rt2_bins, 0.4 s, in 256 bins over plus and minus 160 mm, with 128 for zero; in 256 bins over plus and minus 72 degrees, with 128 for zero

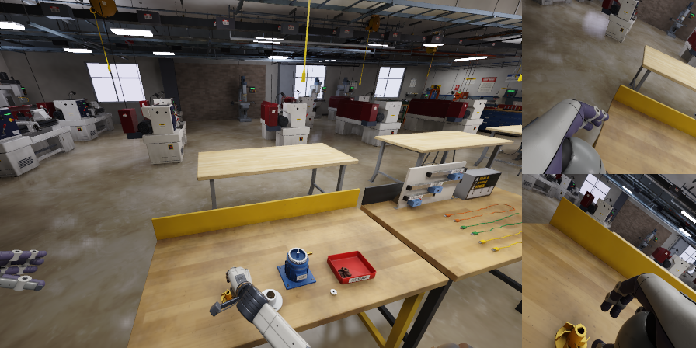R 620 -266 945, 41 -3 -91, 88 -25 40, 36, tips 15 21 124, 24 72 125, 6 72 125, -10 41 66, -21 39 60. L 612 144 1314, 9 -81 -58, -97 -20 14, 96, tips 15 12 123, 21 -106 124, 4 -106 125, -13 -107 122, -28 -104 102. Base. Camera 126 -53 1643, 75 -53 -40, -57 -82 0

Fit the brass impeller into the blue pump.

0 133 130 123 131 135 119 161 128 130 128 128 127 128 128 128 128 128 128 128 128 128 128 128 128 128 128 128 128 0 128 128 128 128 128 128 128 128 128 128 128 128 128 128 128 128 128 128
